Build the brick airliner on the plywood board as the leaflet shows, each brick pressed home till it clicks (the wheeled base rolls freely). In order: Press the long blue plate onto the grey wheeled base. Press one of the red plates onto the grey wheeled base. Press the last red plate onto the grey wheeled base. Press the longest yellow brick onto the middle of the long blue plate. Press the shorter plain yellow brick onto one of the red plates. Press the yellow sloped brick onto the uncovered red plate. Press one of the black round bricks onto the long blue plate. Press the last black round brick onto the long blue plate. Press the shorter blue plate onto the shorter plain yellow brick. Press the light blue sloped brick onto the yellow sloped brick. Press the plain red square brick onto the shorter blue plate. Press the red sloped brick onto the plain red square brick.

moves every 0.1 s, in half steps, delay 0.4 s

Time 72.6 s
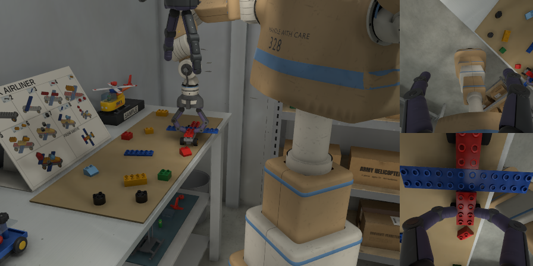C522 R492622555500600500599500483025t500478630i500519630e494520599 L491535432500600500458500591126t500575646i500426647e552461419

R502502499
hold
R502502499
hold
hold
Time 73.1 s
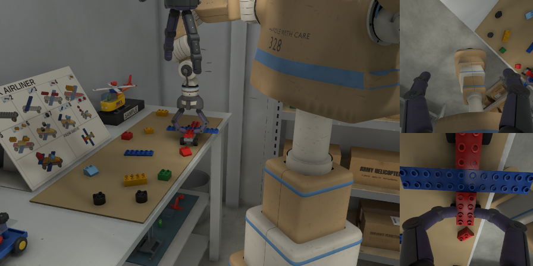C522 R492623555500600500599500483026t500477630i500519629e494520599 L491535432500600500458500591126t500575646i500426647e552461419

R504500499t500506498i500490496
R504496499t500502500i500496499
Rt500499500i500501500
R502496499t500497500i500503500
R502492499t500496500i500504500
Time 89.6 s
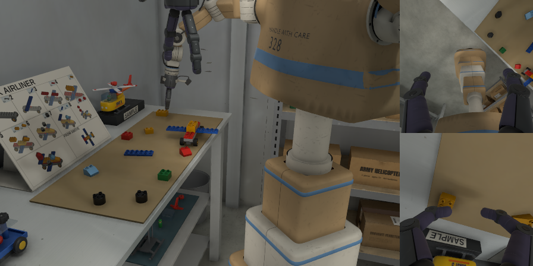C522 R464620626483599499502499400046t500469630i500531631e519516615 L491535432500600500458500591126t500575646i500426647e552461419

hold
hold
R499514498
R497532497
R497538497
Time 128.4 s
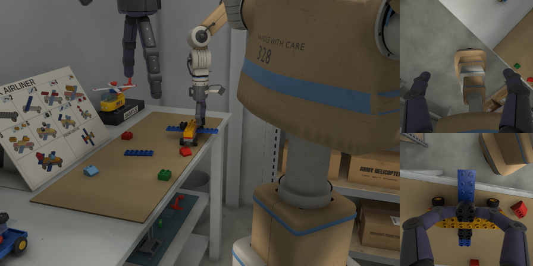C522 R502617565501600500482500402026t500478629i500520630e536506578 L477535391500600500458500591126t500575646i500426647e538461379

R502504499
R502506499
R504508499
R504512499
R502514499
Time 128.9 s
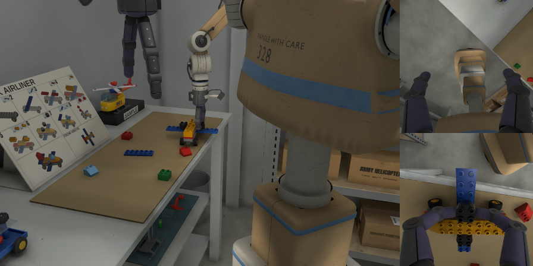C522 R501620565501600500482500402026t500478629i500520630e535509579 L477535391500600500458500591126t500575646i500426647e538461379

R502512499
hold
hold
R502504501t500513495i500479490
R502500499t500504499i500492498
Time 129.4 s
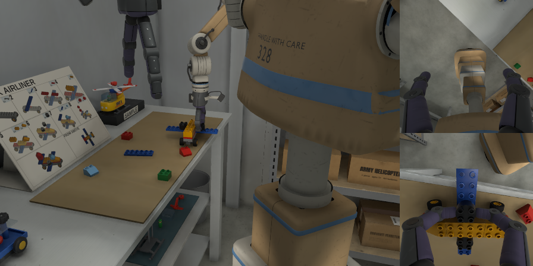C522 R501622565500600500482500402026t500478629i500520629e534510579 L477535391500600500458500591126t500575646i500426647e537461379

R502496499t500499500i500500501
R501490498t500497500i500503500
R501474496501498502500t500495501i500505500
R493460491t500491501i500510500
R473456478500496500500t500493501
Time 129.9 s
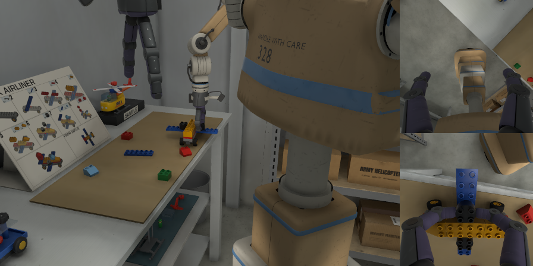C522 R501622565501600500482500402026t500477629i500520629e534510579 L477535391500600500458500591126t500575646i500426647e537461379

R446462463500496500500t500497501i500506501e455504502
R420480449500494500500e421522501
R405496441500494500500t500501500
R401508436500494500500
R401514434500494500500
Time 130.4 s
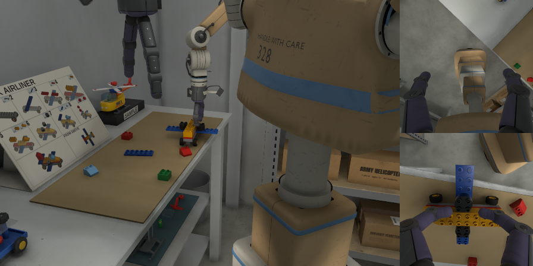C522 R498615563500600500484500401044t500468630i500529630e534507578 L477535391500600500458500591126t500575646i500426647e538461379

R398518433500494500500
R403520435501494502500
R409522440501494502500
R422520449501496502500
R439516461499496502500
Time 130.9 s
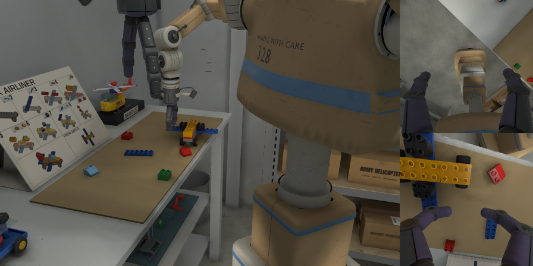C522 R474615548500600500489500401046t500468630i500531631e507513575 L477535391500600500458500591126t500575646i500426647e538461379

R462510473499496502500
R482502486
hold
R502496499
hold
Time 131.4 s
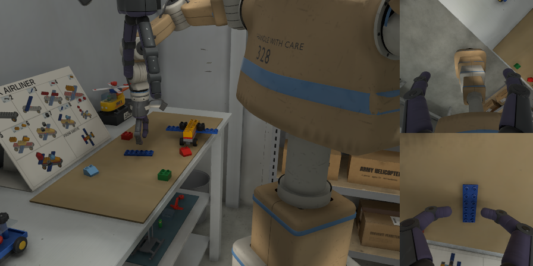C522 R452621533500600500493500400046t500468630i500531631e485520562 L477535391500600500458500591126t500575646i500426647e538461379

R504500499e492496494
R504508501
R504518501
R505532503502500499500
R505538503
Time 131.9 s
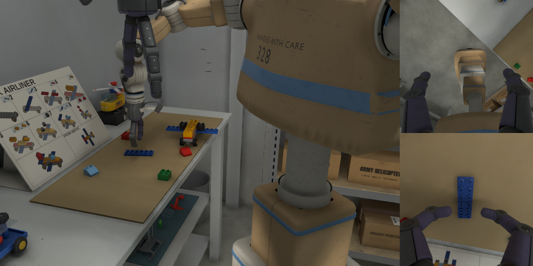C522 R449622531500600499494499400046t500468630i500531631e482521561 L477535391500600500458500591126t500575646i500426647e538461379

R504534501
R504526499
hold
R504500499
hold
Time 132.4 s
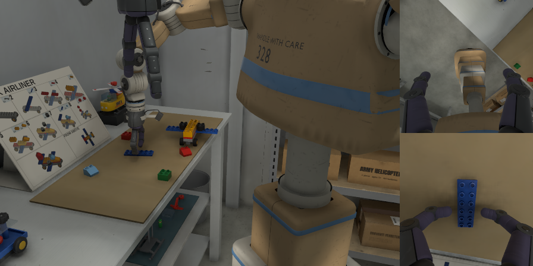C522 R449630532500600500495500400046t500468630i500531631e480522558 L477535391500600500458500591126t500575646i500426647e538461378

hold
Rt500507500i500496501
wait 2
Rt500503500i500495500
hold
Rt500497500i500496500
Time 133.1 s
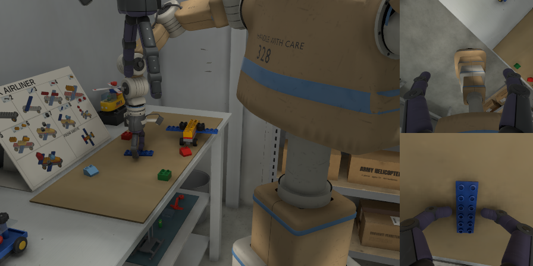C522 R449632532500600500494500400044t500470630i500530630e480524557 L477535391500600500458500591126t500575646i500426647e538461379

Ri500496501
Ri500496501
R502498501i500496501
Ri500496501
Ri500496501
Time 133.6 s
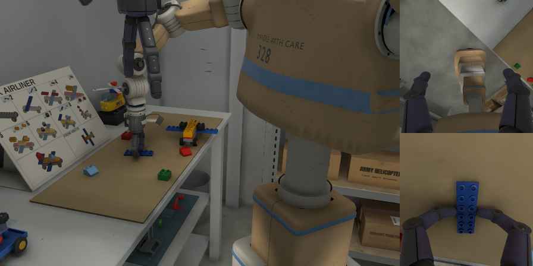C522 R449633532500600500494500400032t500476629i500524630e480524557 L477535391500600500458500591126t500575646i500426647e538461379

Ri500496501
Ri500495501
Rt500504500i500497499
Rt500508498i500494497
Rt500510497i500491495
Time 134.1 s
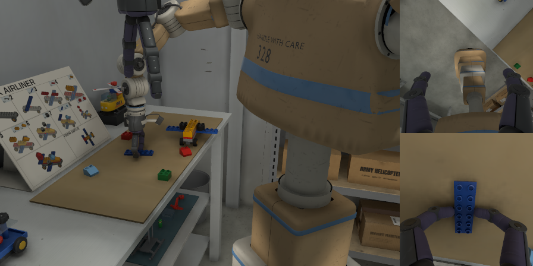C522 R449632532500600500494500400030t500473629i500519630e480524557 L477535391500600500458500591126t500575646i500426647e538461379

R504488499
R506470498t500508498i500489495
R518450505500502500500
R542432516500504500500t500508497
R568428527500506500500
R591436537500508500500
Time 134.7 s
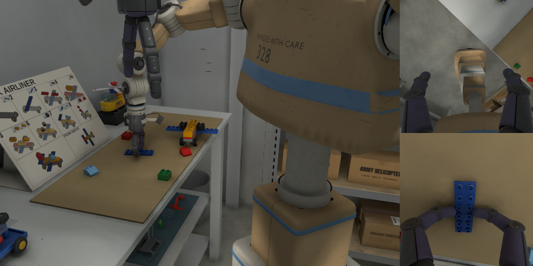C522 R449631532500600500494500400026t500475630i500517630e480524558 L477535391500600500458500591126t500575646i500426647e538461379

R603450544500508500500
R608460545499508498500e607476549
R605470544499506498500e606480537
R600482541499506498500e602480526
R581496532500506500500e578482514
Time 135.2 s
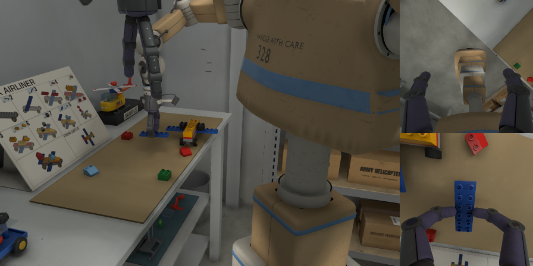C522 R465616539499600500490500401025t500476630i500518630e494516569 L477535391500600500458500591126t500575646i500426647e538461378

R553510521500506500500e545494506
R528514511
R511510503499502498500
R504504501
R502500499
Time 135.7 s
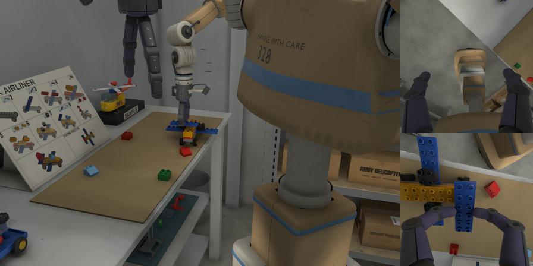C522 R488612549499600500484500401025t500476630i500518630e520510578 L477535391500600500458500591126t500575646i500426647e538461379

hold
R502498499
hold
hold
hold
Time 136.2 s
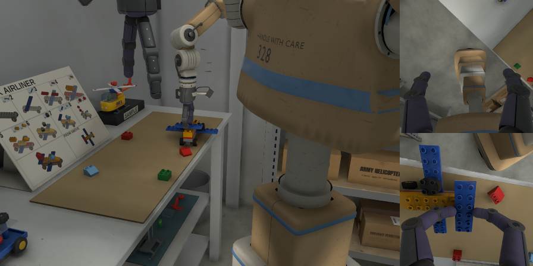C522 R490614550500600500482500402025t500476630i500518630e523510578 L477535391500600500458500591126t500575646i500426647e537461378

R503498495504500501500
R504500493506498500500
R502502493
R503502497502500499500
R504502499
R504504499
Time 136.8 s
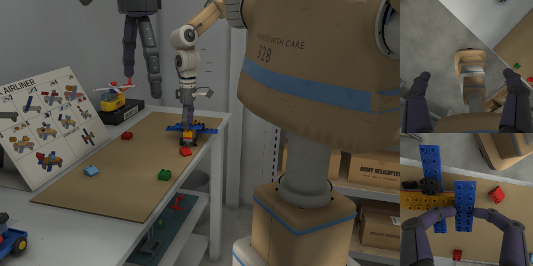C522 R490614550500600502483501402025t500476630i500518630e522511578 L477535391500600500458500591126t500575646i500426647e538461378

R502504499
R502504499
R502502499t500508495i500490496
R502502499
hold
